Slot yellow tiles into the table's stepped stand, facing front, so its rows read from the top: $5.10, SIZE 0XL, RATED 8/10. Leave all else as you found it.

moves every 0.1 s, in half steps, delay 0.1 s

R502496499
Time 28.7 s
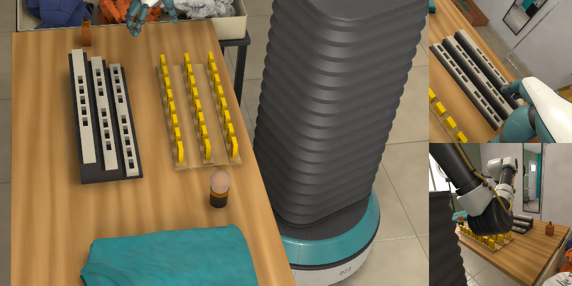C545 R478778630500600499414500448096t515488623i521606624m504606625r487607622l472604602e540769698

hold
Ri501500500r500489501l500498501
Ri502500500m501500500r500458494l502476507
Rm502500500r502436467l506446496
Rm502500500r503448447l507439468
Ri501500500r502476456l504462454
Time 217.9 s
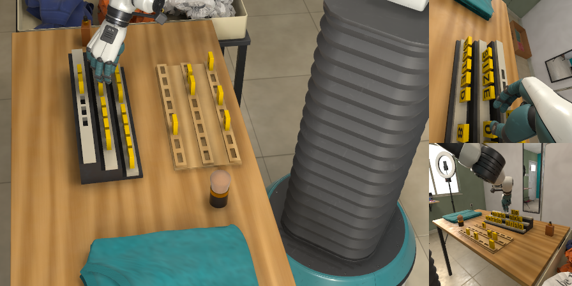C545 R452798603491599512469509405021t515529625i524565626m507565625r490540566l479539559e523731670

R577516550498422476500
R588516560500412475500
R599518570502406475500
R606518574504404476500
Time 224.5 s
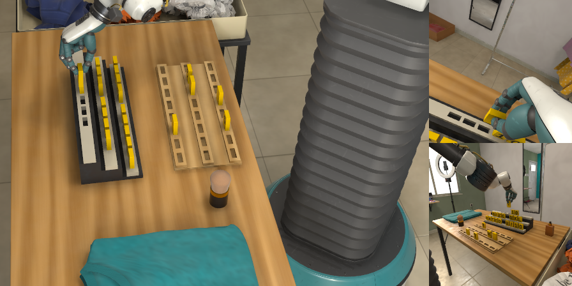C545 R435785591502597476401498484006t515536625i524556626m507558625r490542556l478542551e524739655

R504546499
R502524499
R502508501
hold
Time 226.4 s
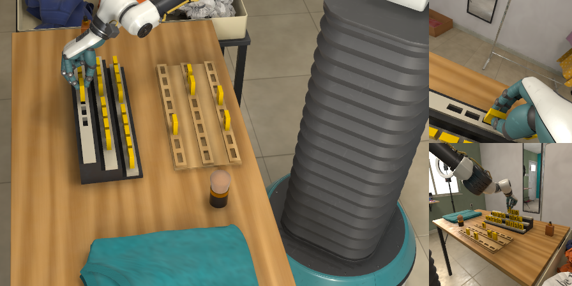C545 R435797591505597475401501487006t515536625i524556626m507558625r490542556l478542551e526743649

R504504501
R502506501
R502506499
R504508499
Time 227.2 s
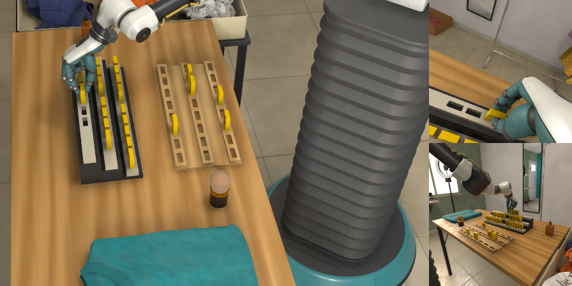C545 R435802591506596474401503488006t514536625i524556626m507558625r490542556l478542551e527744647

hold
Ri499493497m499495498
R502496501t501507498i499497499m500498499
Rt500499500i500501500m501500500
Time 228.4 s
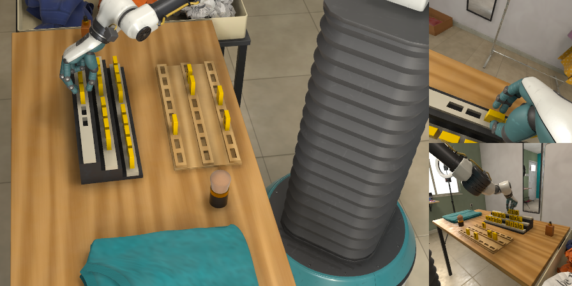C545 R435800591506596474401503488019t515530625i524564626m507564625r490541561l479539555e526743648

R509452504501490502500r500500502
R519470510502476501500r500500502l500500502
R539494523504450501500
R557508535507426502500
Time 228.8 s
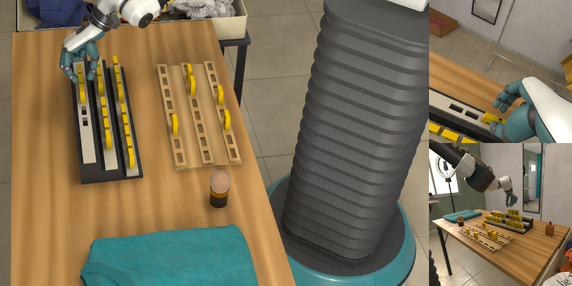C545 R436792592507597476402502480021t515529624i524565625m506565625r490540565l479539558e524740655

R562514540505418503500
R561512536505418503500
R558512533503420505500
R560512532503420505500
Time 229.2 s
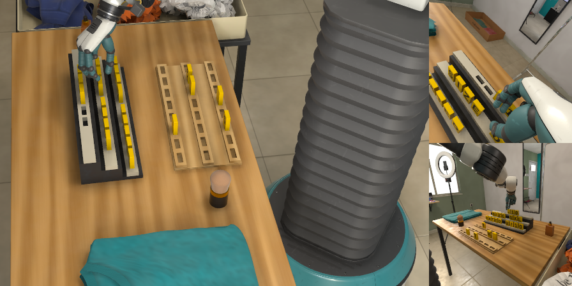C545 R448795600516598487426503432021t515529624i524565625m506565625r490540566l479539559e521729670

R560514534502422506500
R563514537502416506500
R566516541502412506500
R573518543500404506500
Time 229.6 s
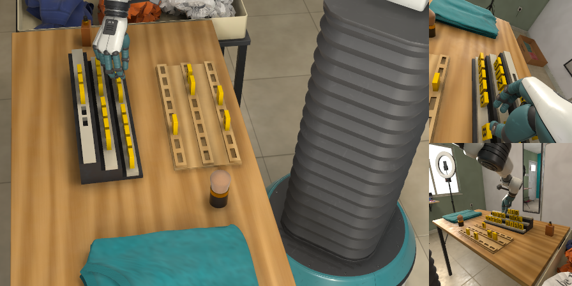C545 R460799608516599498475502403021t515529624i524565625m506565625r490540566l479539559e519722674

R582520547498396507500
R587520550496388507500
R590522553496384507500
R589522556495386505500
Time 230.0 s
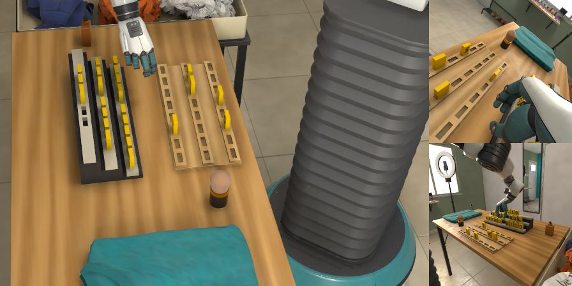C545 R475803618508600506546501411021t515529624i524565625m506565625r490540566l479539559e520723673

R589522556493386504500
R586522554492388502500
R579522550494396500500
R564516541496414499500
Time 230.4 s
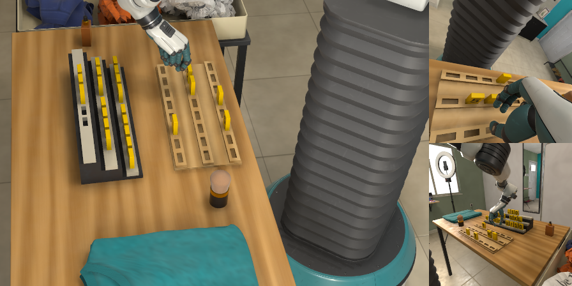C545 R493808629500600503596501473021t515529624i524565625m506565625r490540566l479539559e523726677

R544510526498442499500
R522504513498472499500
R509500504499490498500
hold
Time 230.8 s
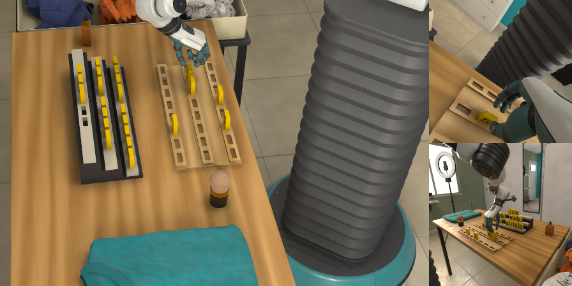C545 R502811636500600500599500517021t515529624i524565625m506565625r490540566l479539559e527729680

hold
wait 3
R502498499
hold
R501498498
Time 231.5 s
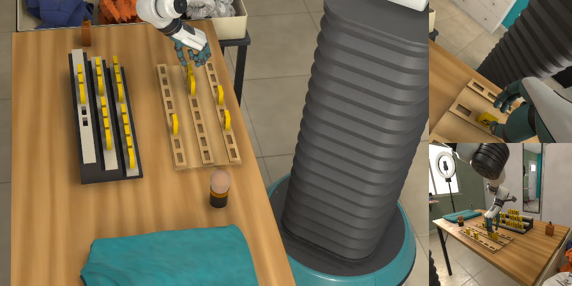C545 R502811636500600500598500518021t515529624i524565625m506565625r490540566l479539559e527729680

hold
hold
R499506498501500502500
R499516498t500505500i499496500m500495500
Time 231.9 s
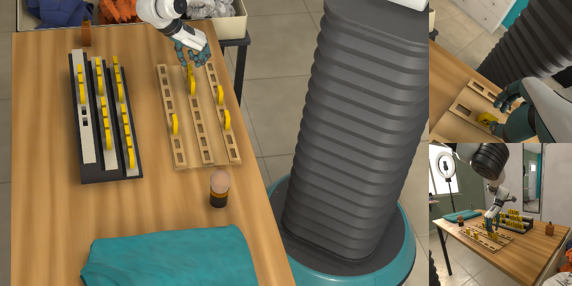C545 R502812636500600500598500518021t515529624i524565625m506565625r490540566l479539559e527729679

R499524498
R502524499t500505500i500496500m500495500
R502518499t500505500i500496500m500495500
R501510498t500505500i500496500m500495500
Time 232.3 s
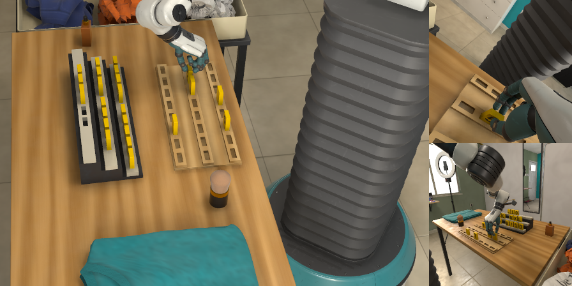C545 R502817636500600500598500518011t515534625i524561625m506560625r490540566l479539559e530735677

Rt500505500i500496500m500497500
R502500499t500500499i500495500m500500499
Rt500505498i500499499m500497498
Rt501511497i499497499m500495498r500500498l500500498
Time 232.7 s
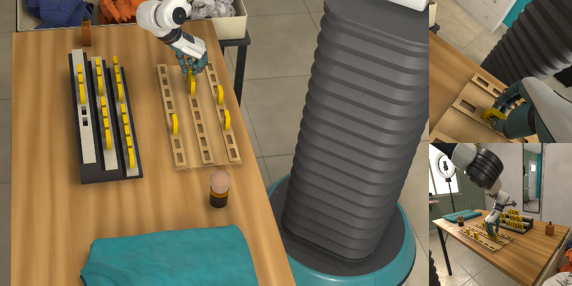C545 R502818636500600500598500518009t515534625i524558626m506558625r490540566l479539559e531737676

R501496498t502516495i499496498m499493498r500500497
R501488498l501500497
R502480499i499494498m499492497r500500497
R500468500t501513496r500500497l501501498
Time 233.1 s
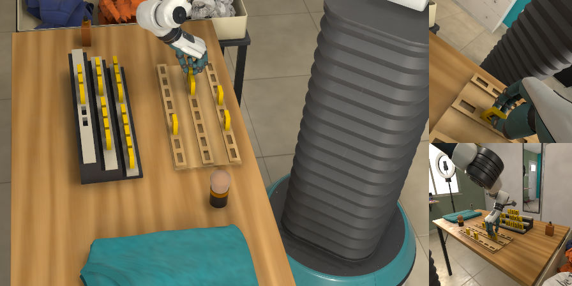C545 R502817635499600500598500518006t515537624i524559625m506558626r490540563l479539557e531736676

R497458497500504500500l501500498
R483458484500522500500r500500497l500500498
R468466471499546498500
R446464452499578498500r500500497l500500498
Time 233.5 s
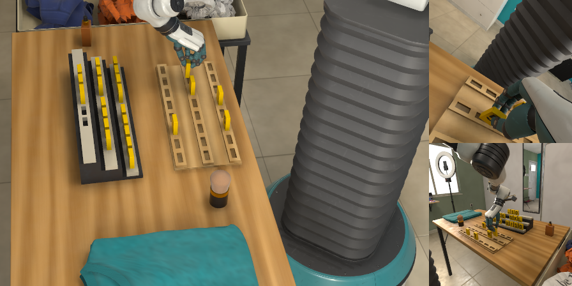C545 R500810634499600500600501507006t515537625i524559625m506557626r490540560l479540554e526729679

R426458437500602500500
R416452429498616501500
R416452429498618501500r499501499l500501499
R416452429498618501500
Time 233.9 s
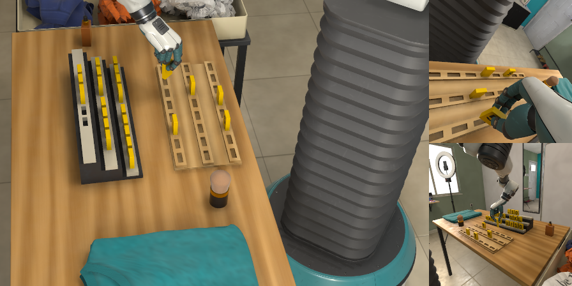C545 R484802621500600500579500439006t515537625i524559625m506557626r491540558l479540553e520721677

R420454432496614501500
R433460441496598501500i498493498r500501499l500501499
R444466450498580501500
R452472457498570501500
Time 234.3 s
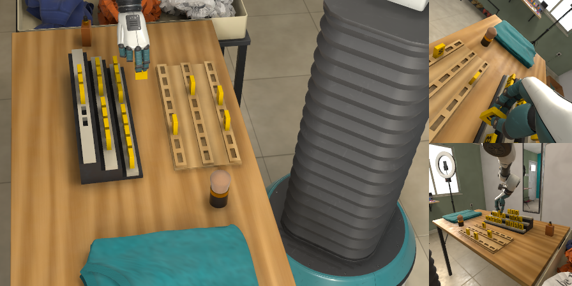C545 R470794609501600499523499403006t515537625i524558625m506557626r490541557l478541552e516711678

R454474458499568502500r500502499
R458474459499564502500
R460474459499562502500
R457472460499564502500
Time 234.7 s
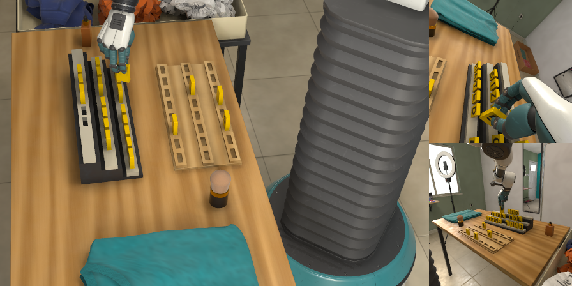C545 R460789600500600499474499403006t515536625i523558626m506557626r490543556l478542551e517713678

R454472456499570502500
R451470455499572504500
R446470452501576504500
R444470450501578502500
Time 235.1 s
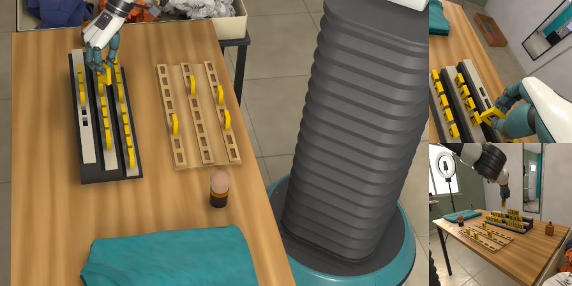C545 R448783591499600498427497431006t515536625i523558626m506557626r490543556l478542551e522730669

R453474452501572502500
R463482462503560503500
R479510476503538503500
R491542488502520501500
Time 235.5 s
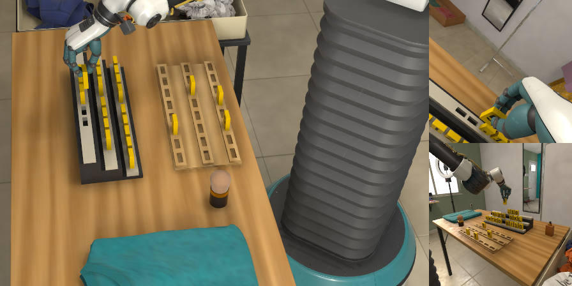C545 R438779582497600498404497472006t515536625i523558626m506557626r490543556l478542551e525742643

R499568498
R502576499
R504558501
R504532499t500513496
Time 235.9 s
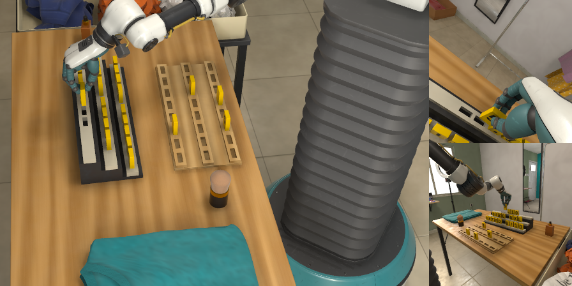C545 R437794581498600500403498477006t515536625i523558626m506557626r490543556l478542551e529746634

R504510499
hold
hold
hold
hold
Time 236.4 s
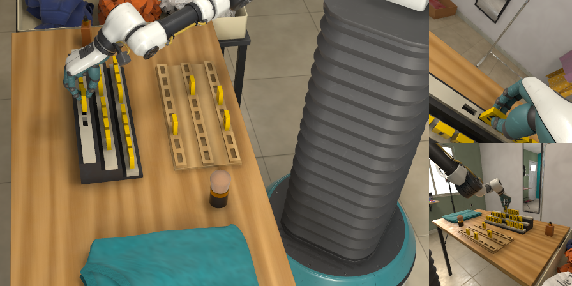C545 R437797581497600500403497477006t515536625i523558626m506557626r490543556l478542551e530747632

hold
R503494503
hold
hold
hold
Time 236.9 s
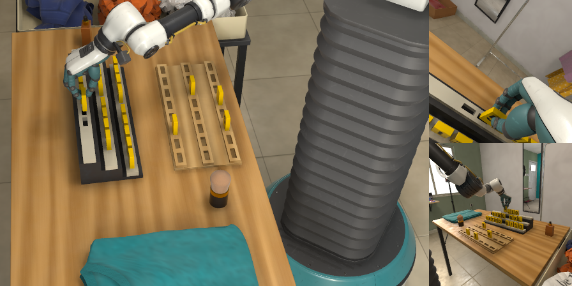C545 R437796581497600500403497477006t515536625i523558626m506557626r490543556l478542551e530747633

R500498500
R499502498500496500500
R499504498
R502504499502498499500
R502504499
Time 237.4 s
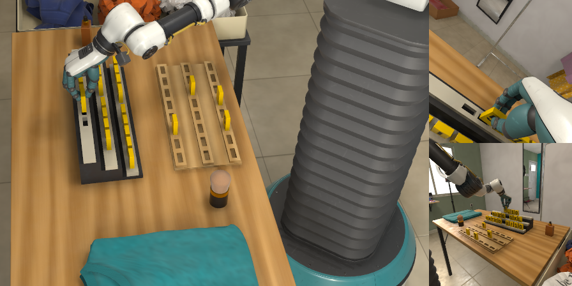C545 R437797581497600500403497475006t515536625i523558626m506557626r490543556l478542551e529746632

R502504499
R502504501
R502506501
R502506501
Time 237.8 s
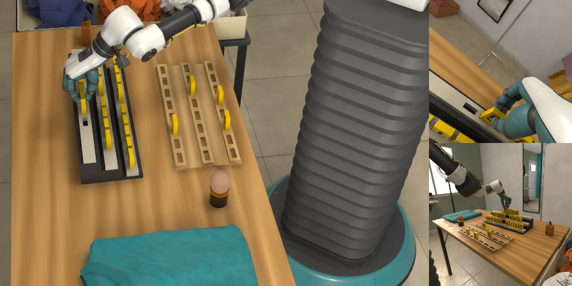C545 R437799581497600501403498475006t515536625i523558626m506557626r490543556l478542551e530746631

R502506501
R502504501
hold
hold
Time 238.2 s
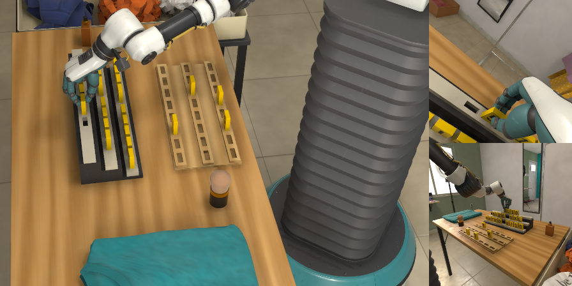C545 R437801581497600501403498475006t515536625i523558626m506557626r490543556l478542551e530746630

hold
R504498501t500507498i500497499m500497499
Rt501500500i500499500m500499500
Rt500498500i500502500m500502500
Rt500496500i499504500m500504500
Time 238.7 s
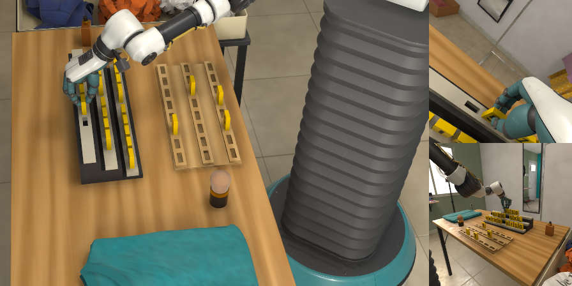C545 R437802581497600501403498475007t515535625i523558626m506558626r490543556l478542551e530747630

Rt500495499i500506499m500506499r500499502l500499501
R502492499i500504500r500497503l500499504
R502486499t500498500i501501500r500499505l500499503
R502476501t500498500i501501500m500502500r500499503l501499505
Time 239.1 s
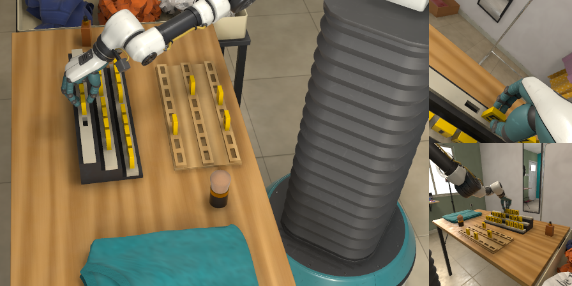C545 R437802581497600501403498475018t515531624i523564625m506563625r490542558l478541552e530747630

R505464503r500500502l500500503
R507456502501496502500r500501504l500500503
R519468501501484502500r500500504l500500502
R538488503502466499500r500500503
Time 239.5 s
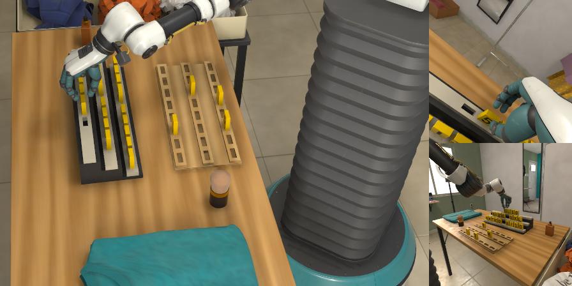C545 R437795581497600501403497474021t515529624i524564625m506565625r490541562l478540557e529746633

R566502506504440501500
R589510510507416502500r500499501l501500501
R611514513507398504500
R621514512506388507500r500499501l500499501
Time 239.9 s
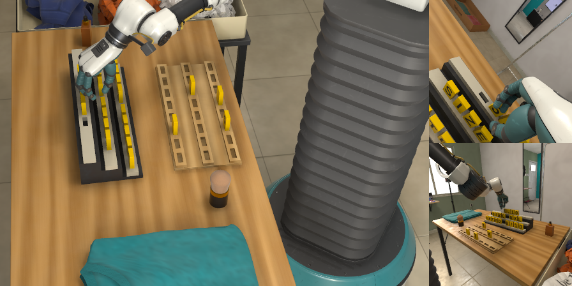C545 R449796582495600503421498439021t515529624i524564625m506565625r490541565l478540559e531747650

R618516511504388507500l500499501
R612516510503392505500
R610516509502394506500
R610514509500396506500
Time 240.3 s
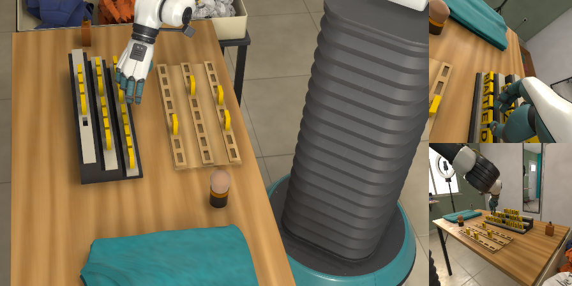C545 R473800585488599500488499401021t515529624i524564625m506565625r490540566l478539560e529739670

R612516510500394506500
R615516512498390507500
R619518513495386505500
R621518512493382504500
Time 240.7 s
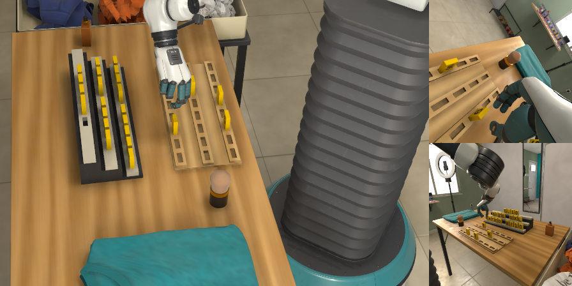C545 R495803587486598490560500420021t515529624i524564625m506565625r490540566l479539560e529736674

R617520511493382504500
R610524511492390502500
R591526508494410500500
R559522503498440499500
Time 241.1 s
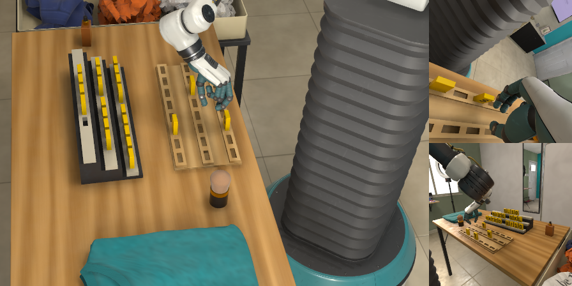C545 R520808590497597476599501489021t515529624i524564625m506565625r490540566l479539560e537748667

R529514501500470500500
R511506501502488499500
R504500499
R501498498500500500500
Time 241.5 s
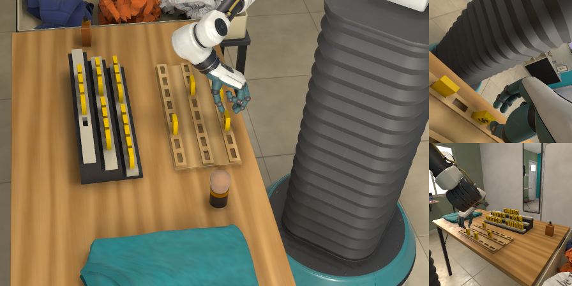C545 R528812591504597474598500518021t515529624i524564625m506565625r490540566l479539560e545755660

hold
hold
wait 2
R501500498
hold
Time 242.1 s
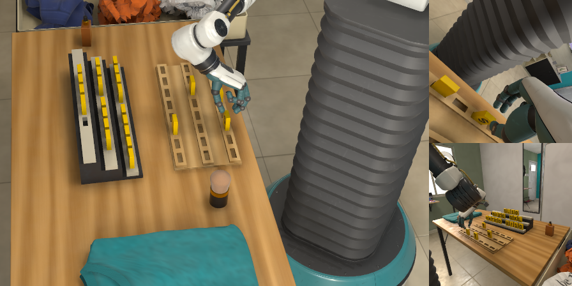C545 R528812591505597475598500518021t515529624i524564625m506565625r490540566l479539560e545756660

hold
R499498498
hold
hold
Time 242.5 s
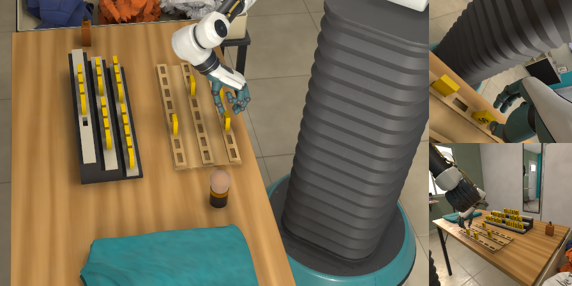C545 R528812591505597475598500518021t515529624i524564625m506565625r490540566l479539560e545756660

R502504499
R500514500t500503500i500497500m500496500
R499522498500502500500t500505500i500496500m500495500
R501524498i500496500m500495500
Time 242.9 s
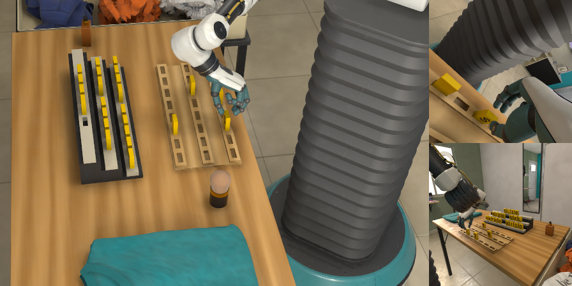C545 R528814591505597475598500518020t515529624i524564625m506564625r490540566l479539560e546756659

R501520498t500504500i500495500m500495500
R501512498t500504500i500496500m500495500
Rt500504500i500495500m500495500
R502500499t500499500m500499500
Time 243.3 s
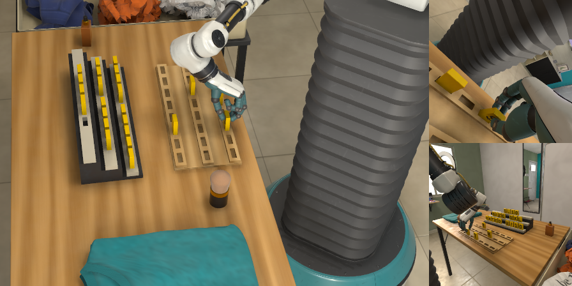C545 R528818590505597475598500518010t515534624i524559625m506559626r490540566l479539560e548758657

Rt500505498i499498499m500498498l500500499
Rt501511496i499497498m500496497r500501498l501500498
Rt502515495i499496498m500494497r500500497l501500497
R502490499i499495498
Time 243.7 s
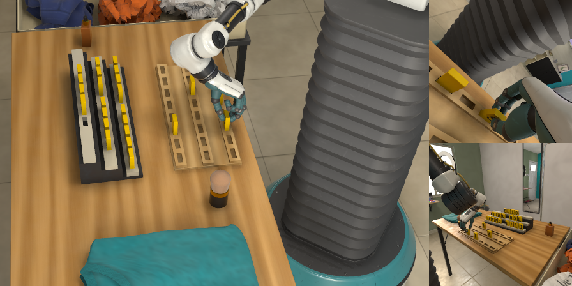C545 R528819591504597474598500518007t515535624i524557625m506557625r490540565l479539559e548758657

R502480499t501512496r500500497l501500497
R495456497500504500500r500500497
R489432497500512500500l501500498
R467416492500534500500r500500497l500500498
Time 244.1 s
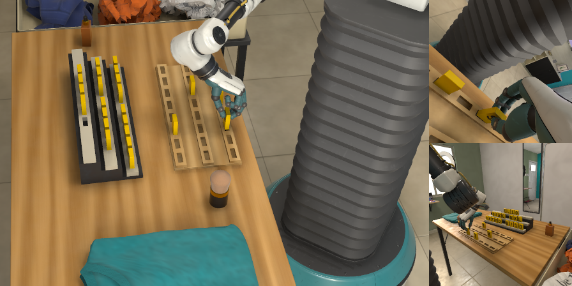C545 R527814590504597474599500516006t515536624i524557625m507557625r490540561l479539556e546756659

R443416488500562500500
R417428482499588498500r500501497l500500498
R403448477498604499500
R400464474498606501500
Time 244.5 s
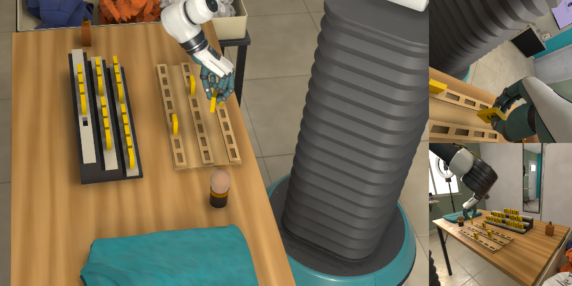C545 R518800589496597475599501485006t515536624i524557625m507557625r491540559l479539554e530739671

R402470474498602501500r499501499l500501499
R406472473496598501500
R409472474497594503500
R411474475499592502500r500501499l500501499
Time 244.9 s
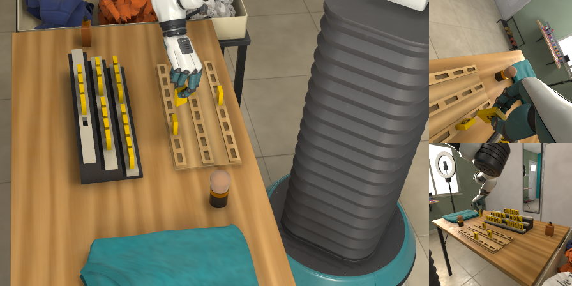C545 R495792583479597486556500417006t515536624i524557625m507557625r490541557l479540552e524727678

R407474475499596502500
R402474474499600502500
R396472473499604502500
R398472475501604502500
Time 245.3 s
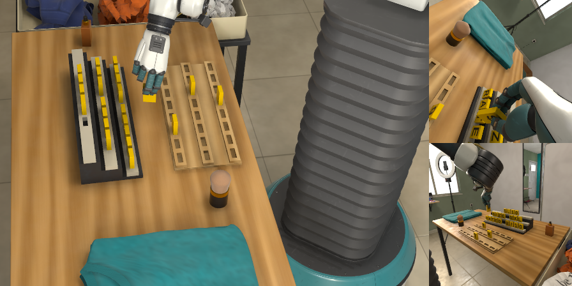C545 R475787579475597502492499400006t515536624i524557625m507557625r490542556l478541551e529739670

R403476476501598504500
R412484477503590503500
R423504481502580501500
R434524484502570501500
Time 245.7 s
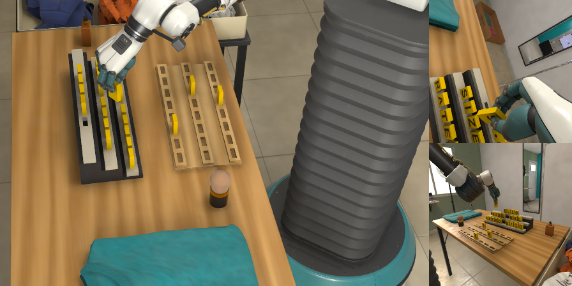C545 R455783574481597517430499429006t515536624i524557625m507557625r490542556l478541551e533750642

R447542487503558503500
R458550488501546504500
R469552492501536502500
R480540495502526501500
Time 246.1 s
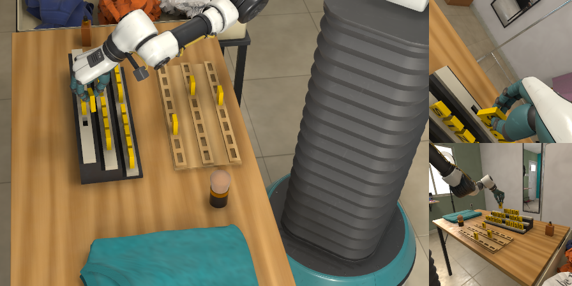C545 R442790572490597524406499465006t515536624i524557625m507557625r490542556l478541551e533746618

R491524496502516501500
R498510499
hold
hold
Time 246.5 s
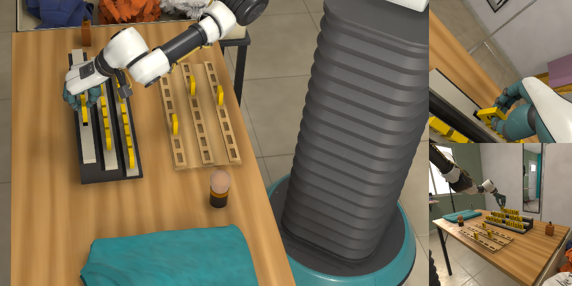C545 R439797571493596526403499477006t515536624i524557625m507557625r490542556l478541551e532741609

hold
R504496499
hold
R504500499
